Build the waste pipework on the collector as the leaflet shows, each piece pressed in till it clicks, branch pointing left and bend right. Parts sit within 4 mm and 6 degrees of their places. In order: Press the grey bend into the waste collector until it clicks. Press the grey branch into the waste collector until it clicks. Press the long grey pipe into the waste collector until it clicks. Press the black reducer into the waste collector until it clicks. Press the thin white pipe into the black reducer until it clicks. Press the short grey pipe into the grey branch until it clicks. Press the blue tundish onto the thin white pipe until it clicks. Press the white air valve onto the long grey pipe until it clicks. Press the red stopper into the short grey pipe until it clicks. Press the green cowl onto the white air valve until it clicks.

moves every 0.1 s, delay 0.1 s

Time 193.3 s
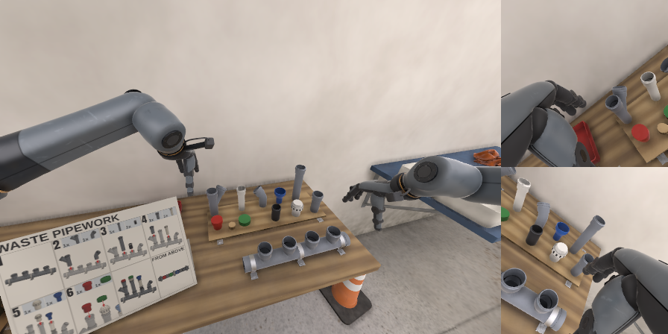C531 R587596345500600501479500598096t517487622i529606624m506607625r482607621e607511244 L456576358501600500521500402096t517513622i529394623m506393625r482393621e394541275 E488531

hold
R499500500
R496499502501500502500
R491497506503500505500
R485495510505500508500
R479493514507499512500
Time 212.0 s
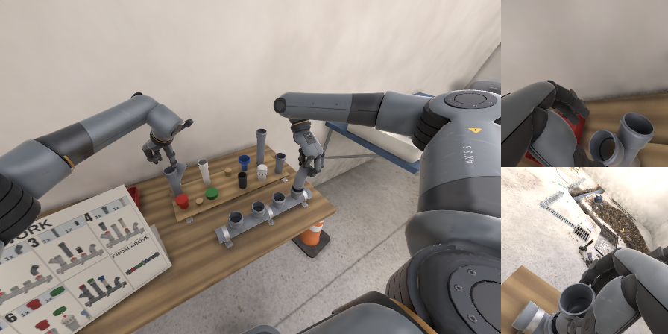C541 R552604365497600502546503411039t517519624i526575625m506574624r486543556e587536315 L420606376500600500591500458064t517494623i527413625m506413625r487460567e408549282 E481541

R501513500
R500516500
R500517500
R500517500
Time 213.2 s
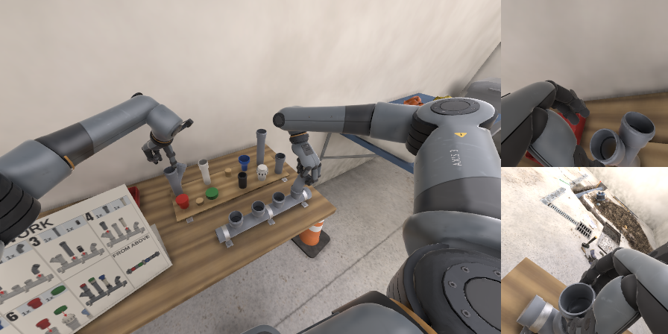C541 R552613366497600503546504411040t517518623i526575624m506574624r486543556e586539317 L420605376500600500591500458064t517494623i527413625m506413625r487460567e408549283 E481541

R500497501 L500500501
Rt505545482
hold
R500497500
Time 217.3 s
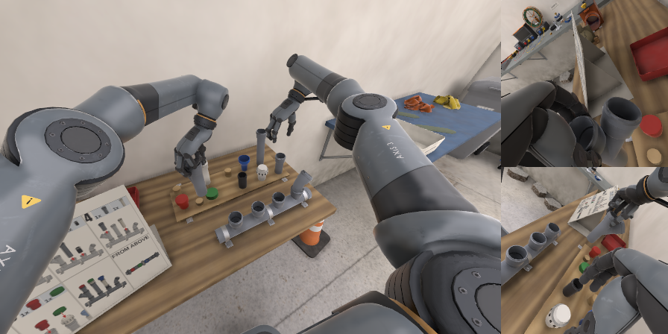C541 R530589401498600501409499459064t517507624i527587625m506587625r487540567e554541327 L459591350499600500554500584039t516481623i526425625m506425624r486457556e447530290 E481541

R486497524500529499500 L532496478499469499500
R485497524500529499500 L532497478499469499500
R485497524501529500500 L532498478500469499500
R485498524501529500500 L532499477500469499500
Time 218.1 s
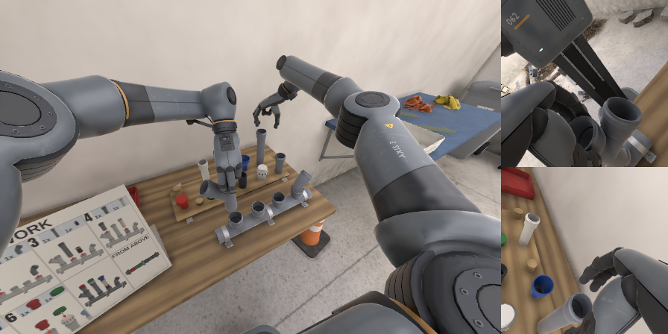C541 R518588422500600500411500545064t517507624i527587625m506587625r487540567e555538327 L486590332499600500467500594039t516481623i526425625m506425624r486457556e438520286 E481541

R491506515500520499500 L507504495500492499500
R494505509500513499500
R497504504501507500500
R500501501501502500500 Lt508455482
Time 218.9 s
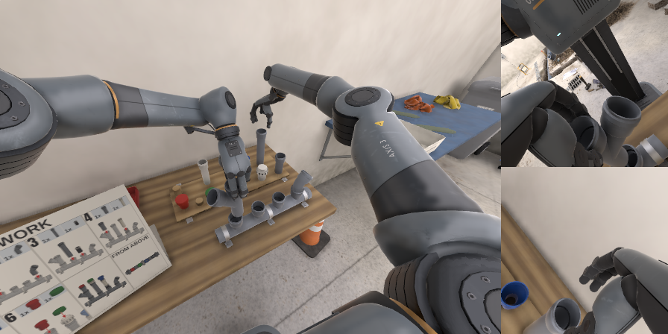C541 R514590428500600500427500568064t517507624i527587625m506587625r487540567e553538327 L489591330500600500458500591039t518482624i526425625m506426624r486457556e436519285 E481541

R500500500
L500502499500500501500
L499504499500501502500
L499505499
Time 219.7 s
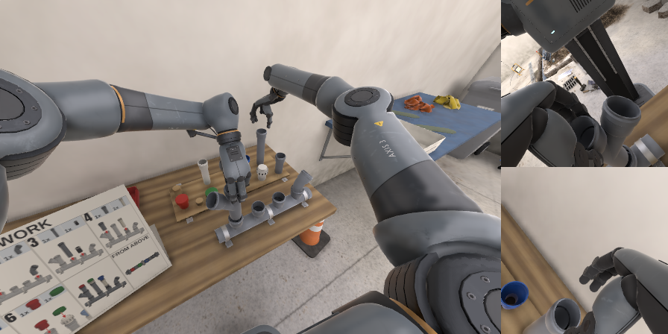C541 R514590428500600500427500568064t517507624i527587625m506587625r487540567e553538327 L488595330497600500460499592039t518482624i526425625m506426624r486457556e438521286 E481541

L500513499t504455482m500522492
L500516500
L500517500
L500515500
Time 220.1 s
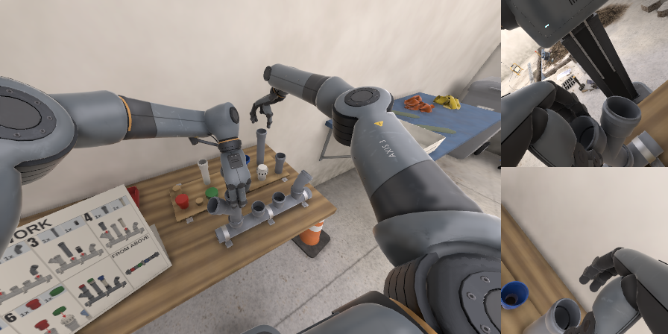C541 R514590428500600500427500568064t517507624i527587625m506587625r487540567e553538327 L488602330497600500460499592039t517482624i526425625m506426624r486457556e438524287 E481541

L500514499
L500514499
L499518499
L499519500499500501500
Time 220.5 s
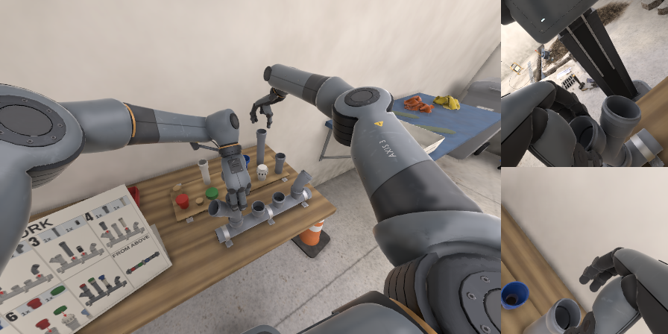C541 R514590428500600500427500568064t517507624i527587625m506587625r487540567e553538328 L489605330497600501460498592039t517482623i526426624m506426624r486457556e438526289 E481541

hold
L499513500
L499507500
L499502500
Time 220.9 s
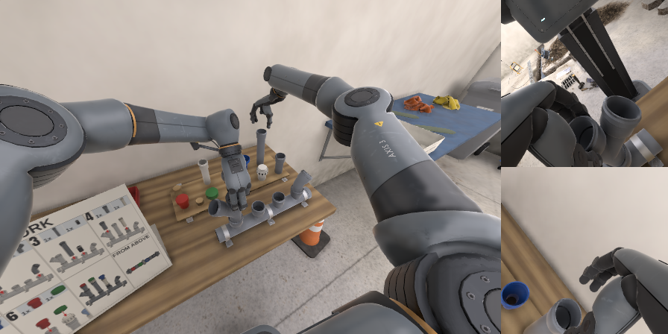C541 R514590428500600500427500568064t517507624i527587625m506587625r487540567e553538327 L488604330497600500460499591039t517483623i526426624m506427624r486457556e438526289 E481541

L500499500
L500499499
L500499499
hold
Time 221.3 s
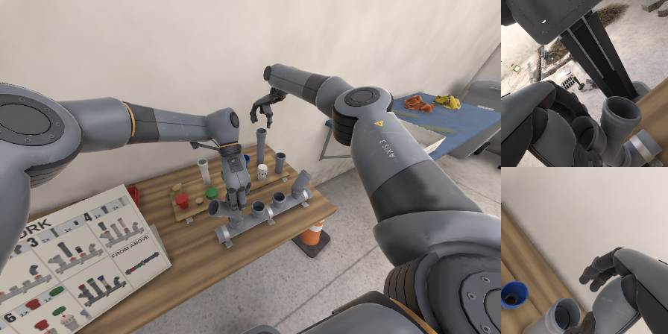C541 R514590428500600500427500568064t517507624i527587625m506587625r487540567e553538327 L488604329496600499460499592039t517482623i526426624m506426624r486457556e438526288 E481541

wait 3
L500499499
hold
hold
L500497499
L500496499
Le502495499
hold
hold
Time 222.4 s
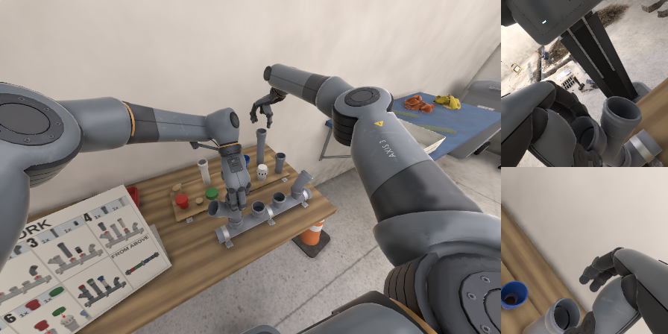C542 R514591428500600500427500568064t517507624i527587625m506587625r487540567e553538326 L488604329496600499460499592039t517482623i526426625m506426624r486457556e438525287 E481541

hold
R500501498 L500497499t503464489i499519495m500517494
R501503498 L500498499t501487498i499506499m500506498
R501505497 Lt500501500i500499500m500499500
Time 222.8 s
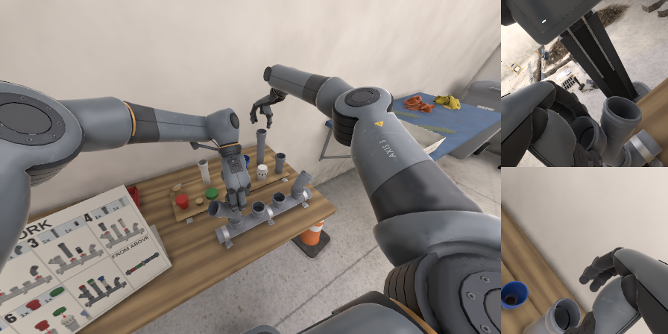C542 R514591427500600500427500568064t517507624i527587625m506587625r487540567e554538327 L488604329497600499460499592040t517483623i526426625m506426624r486457556e438525287 E481541

R501508496 Lt500501500
R501513497 L500496499t500501500i500498500m500498500
R502517498 L500493499t500501500i500498500m500498500
R500519499 L499485499t500505499i501495500m500495500r500501502
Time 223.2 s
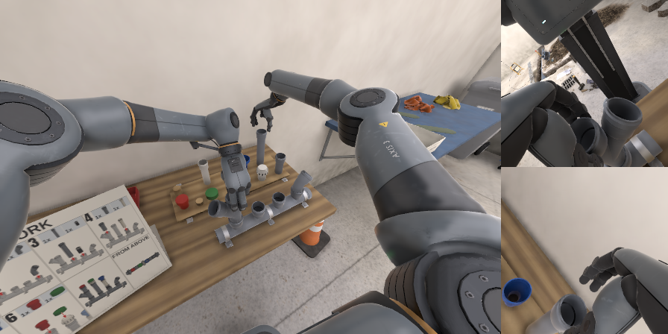C541 R515596427500600500427500568064t517507624i527587625m506587625r487540567e557539327 L488603329496600500460499592045t517486624i526424625m506424625r486457556e438524287 E481541

R500519499t500503500i500498500m500497500 L499479499t500510499i501490500m500490500r500501505
R500514499t500508500i499493500m500491500 L500480500t500510500i501490500m500490500r500501505
R500508500t500512500i499489500m500488500 L500486500t500505500i501494500m500494500r500501505
R500505500t500511500i499489500m500488500 L500493499t500500501r500501505
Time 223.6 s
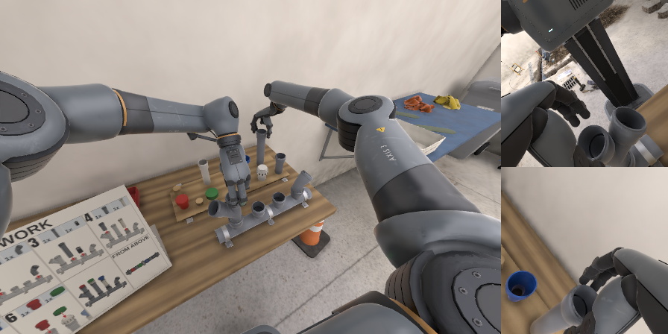C541 R515603426500600500427500568054t517511624i527583625m506582625r487540567e557542327 L488595329497600500460499592064t517495623i527414625m506414625r487458561e437521286 E481541

Rt500510500i499488500m500487500 L500498500t500498500r500501504
Rt500497500i499487500m500500499 Lr500501503
Rt501508499i500497499m500496498
Rt502528493i499491497m500489495r500500497 Lr500500501
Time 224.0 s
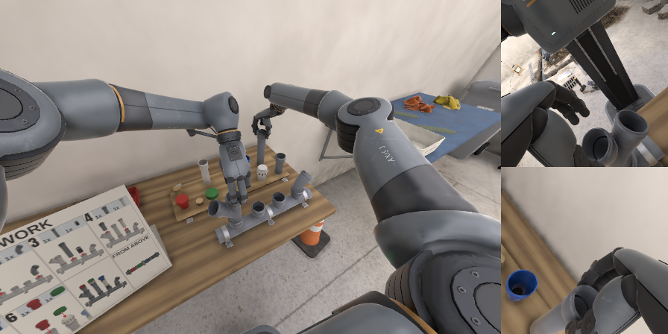C541 R515604427500600500427500568043t516513624i526571626m506574625r487540567e557542327 L488594329496600499460499592064t517494623i527413625m506413625r487460566e437520286 E481541

R500500500t504544486i499486495m500482494 Lr500500501
Rt505546483i498480494m500479492r500500497
Rt505543484i498479494m500478492r500500497
Rr500500497
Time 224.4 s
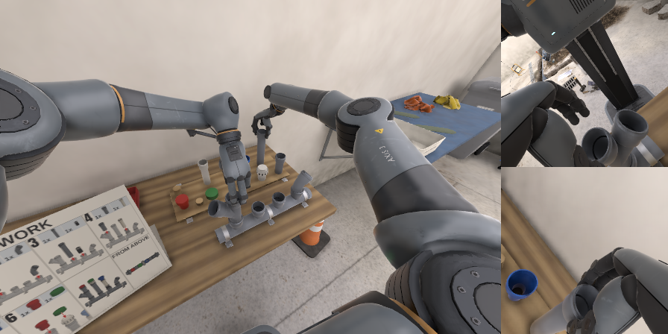C541 R515604426500600500427500568039t516518623i526573625m506575624r487540563e557542327 L488594329496600499460499592064t517494623i527413625m506413625r487460567e437520286 E481541

R499498499r500500497
Rr500500497
hold
Rr500501497
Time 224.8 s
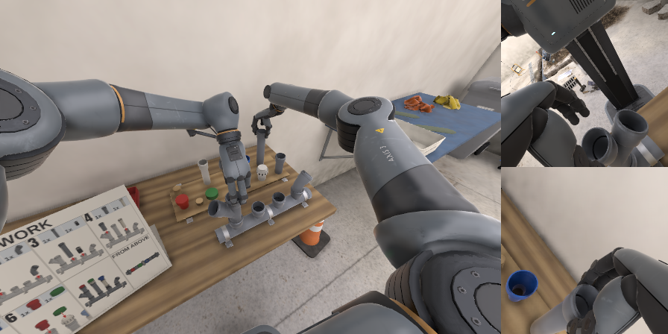C541 R514604426500600500427500568039t516518623i526573625m506575624r487540560e557542327 L488594329496600499460499592064t517494623i527413625m506413625r487460567e437520286 E481541

hold
R500497500 L499498500500503500500t500499500
R500493500r500501499 L496496502500507500500t501487500i500506500m500506499r500500499
R500484498500499500500 L492493505500513500500t500497500i500502500m500502500r500500501
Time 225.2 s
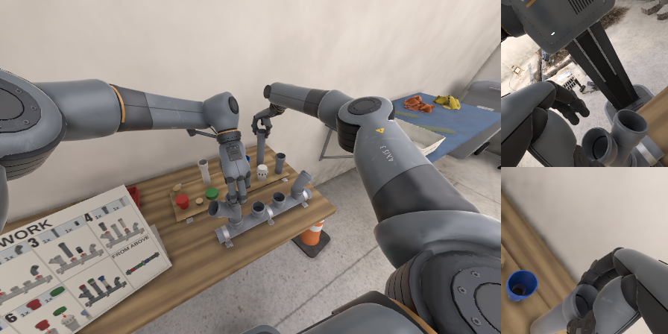C541 R514603426500600500427500568039t516518623i526573625m506575624r487541557e557542327 L488593330496600500463499593063t517493623i527413625m506413625r487460567e438521286 E481541

R500473496500497500500 L487490508499521500500t500491500i500504500m500504500r500500499
R499464492500495500500e505481496 L482489510499527500500t500503500i500501500m500500501r500500501
R499459485500492500500e511476493 L479491512499530500500
R498459475500489500500e521474490 L477492513499530500500t500504500
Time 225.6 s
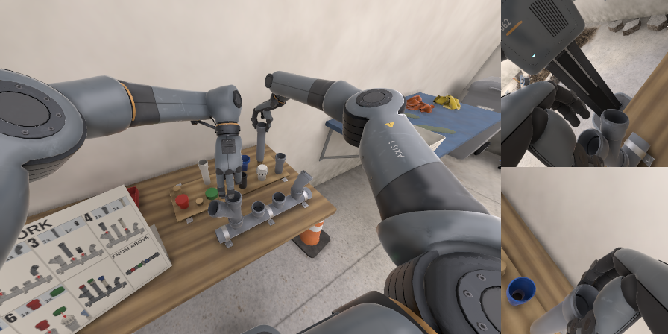C542 R514590424500600500423500564039t516518623i526573625m506575624r487542557e560534325 L481589334497600500496500600052t517486624i527417625m506417625r487460567e443523287 E481541

R498462468500489500500 L477493514499530500500
R498465462499488500500 L477494514499531500500
R498470458499488500500 L476496514500531500500r500500499
R498475455500488500500 L476497514500531500500
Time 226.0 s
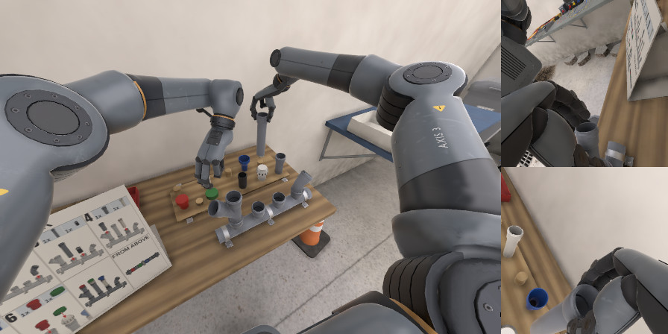C541 R513574409500600500413500549039t516518623i526573625m506575624r487542557e574524318 L471587340498600499542502591055t517489624i527417625m506417625r487460567e446523288 E481541

R497478453499488500500e528485480 L476497515500531500500e503488495
R497481452499488500500e524488481 L476497515500531500500
R497484451499487500500e524492480 L476498514500531500500
R496487450499487500500e523495481 L476499514500531500500
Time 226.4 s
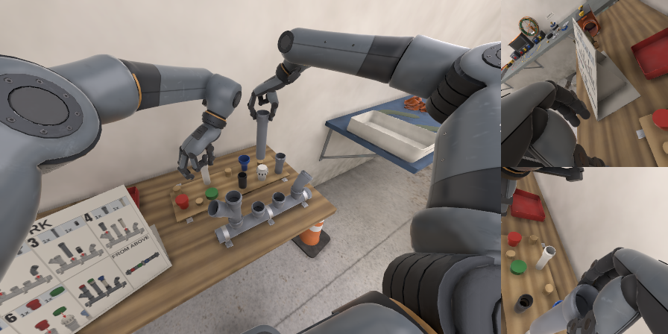C541 R512565389500600501405500533039t516518623i526573625m506575624r487542557e586519309 L461586347499600499578501562056t517489624i527417625m506417625r487460566e446517285 E481541

R496490449499488500500e522497481 L475500515500531500500
R496493449499488500500 L475501515500531500500
R497497449499488500500 L476502515500530500500
R497504450499488500500 L477503515501530500500e474491491
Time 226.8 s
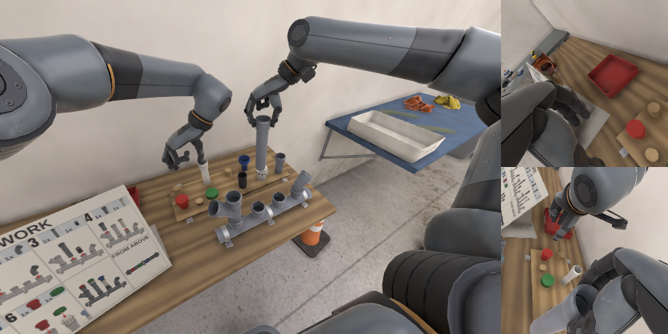C541 R510561367500600501401500514039t516518623i526573625m506575624r487542557e596519300 L450586354499600499598501519056t517489624i527417625m506417625r487460566e439511281 E481541

R497511451499488500500 L477504514501531500500e470494491
R496518457499488500500 L477507514500531499500e472494489
R497525466499489500500 L477509514500530499500
R498526477499491500500 L480513512500529500500
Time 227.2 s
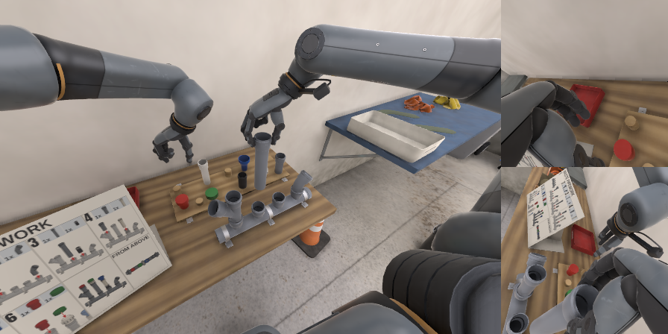C541 R509568347500600501400500496039t516518623i526573625m506575624r487542557e602521295 L440588360499600499596500472056t517489624i527417625m506417625r487460566e427509278 E481541

R499522487499493500500 L484516510501528500500
R500514494 L489516507501523499500
R500505498500499500500 L493512504500516499500
L497507501500510500500
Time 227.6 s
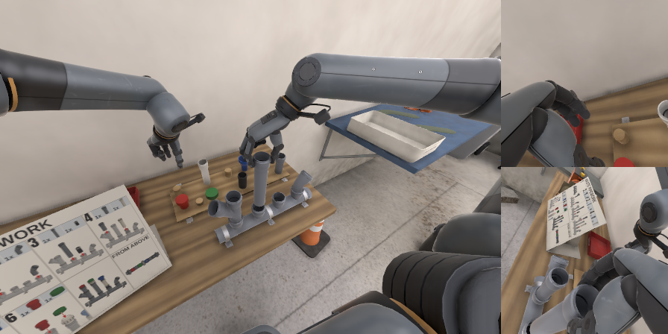C541 R509576341500600500401500488039t516518623i526573625m506575624r487542557e603522294 L434595364500600500579500438056t517489624i527417625m506417625r487460566e418511274 E481541

L500502500
hold
L500500500
hold
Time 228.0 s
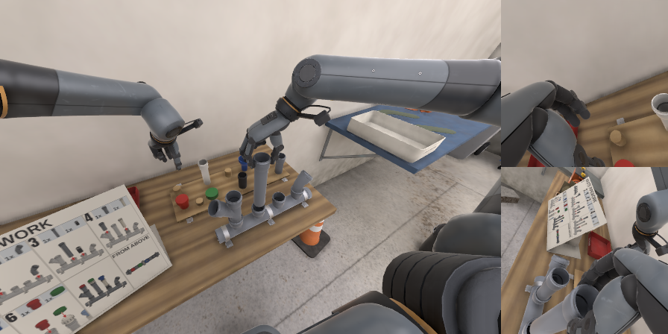C541 R509576342500600500401500488039t516518623i526573625m506575624r487542557e602522295 L433596365500600500575500434056t517489624i527417625m506417625r487460566e417511274 E481541

hold
R499501500
R499502499
R498504499
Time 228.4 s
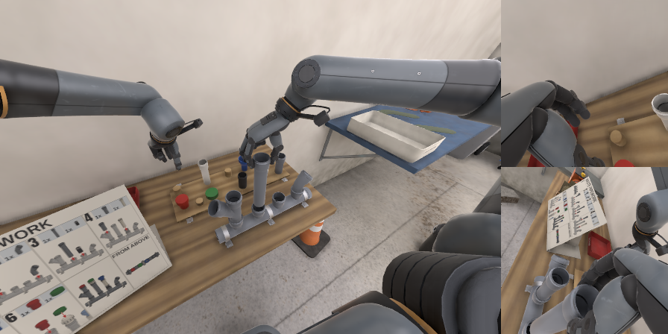C541 R508576342500600500401500488039t516518623i526573625m506575624r487542557e602522295 L433596365500600500575500434056t517489624i527417625m506417625r487460566e417511274 E481541

R497506499501500499500
R497507499
R498507499
R499509499
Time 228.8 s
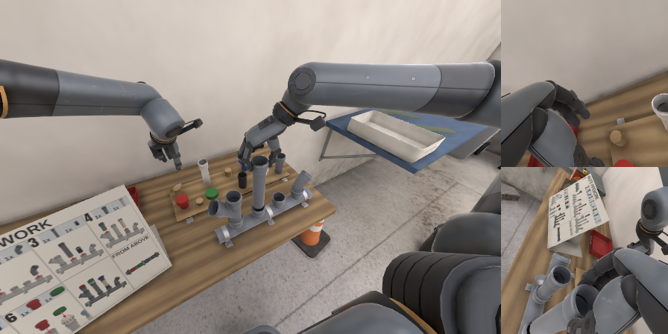C541 R507579341501600501401501488039t516518623i526573625m506575624r487542557e602523296 L433596365500600500575500434056t517489624i527417625m506417625r487460566e417511274 E481541

R500511499
R500514499
R500517500
R500517500e498500502
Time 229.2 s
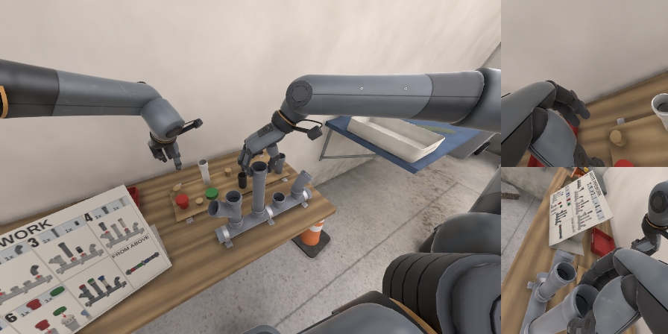C541 R507586341502600501401502488039t516518623i526573625m506575624r487542557e602524297 L433596365500600500575500434056t517489624i527417625m506417625r487460566e417511274 E481541

R500515500
R500514499
R500516499
R500517500
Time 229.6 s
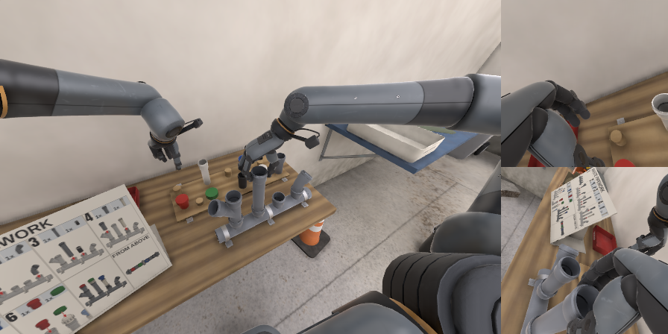C541 R507589342501600503401501488039t516517623i526572624m506574624r487542557e601524298 L433595365500600500575500434056t517489624i527417625m506417625r487460566e417511275 E481541

R500518500
R500513500 L498503503
R500507500
R500502500
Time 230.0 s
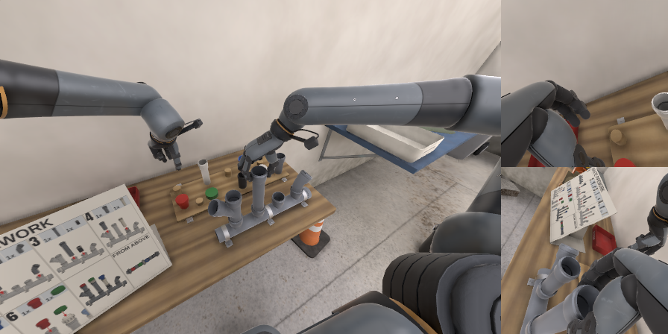C541 R507589342501600502401502488039t516517623i526572624m506573623r487542557e601524298 L433596365500600500575500434056t517489624i527417625m506417625r487460566e417511275 E481541

R500497500
R500497500
R500497500 L500499500
hold
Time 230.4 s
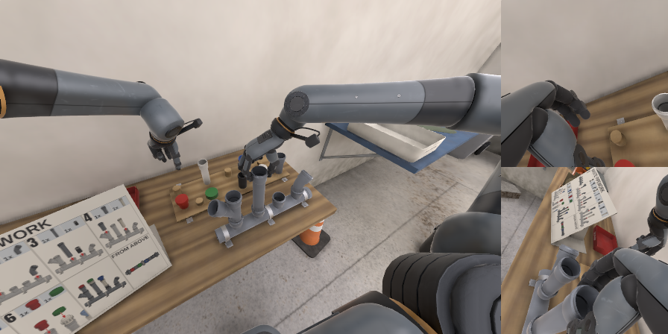C541 R507588341501600501401502488040t516517623i526572624m506574624r487542557e601524297 L433596365500600500575500434056t517489624i527417625m506417625r487460566e417511274 E481541

hold
R500498500t503534491i499484496m500484495r500501500
Rt501512498i500495499m500494499r500501500
R499499500t500499500i500501500m500501500r500499500
Rt500499500r500499500
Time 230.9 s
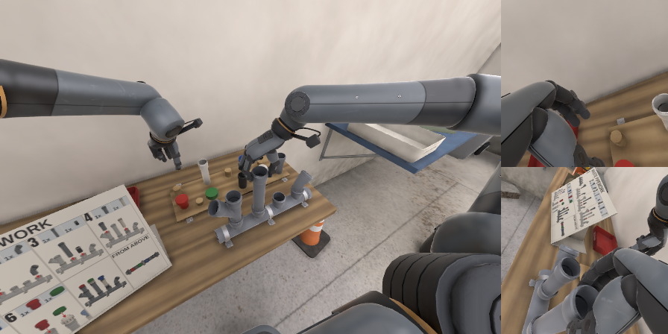C541 R507588341501600501401501488042t516515623i526573624m506574624r486543557e601524297 L433596365500600500575500434056t517489624i527417625m506417625r487460566e417511274 E481541

R500497500t500499500i500502500m500502500
R500493500 L500500500
R499484501t500496499i500505500m500505500r500500501
R498476503t500494499i501509500m500508500r500499505
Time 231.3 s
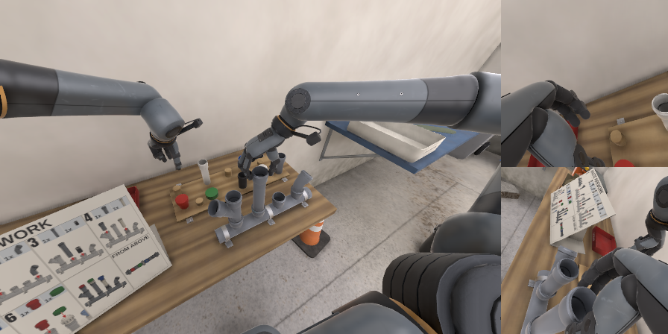C541 R507585341501600501401501488047t516512623i526576624m506577624r487542557e601523296 L433596365500600500575500434056t517489624i527417625m506417625r487460566e417511274 E481541

R496478510500501500500t500495500i501507500m500506500r500498506
R493486520500502500500t500499501r500498506 L500500501
R489504531500503500500r500500505e481495519 L503502506500504500500
R487520538500503500500t500502500r500500504e476498524 L507504512500508500500
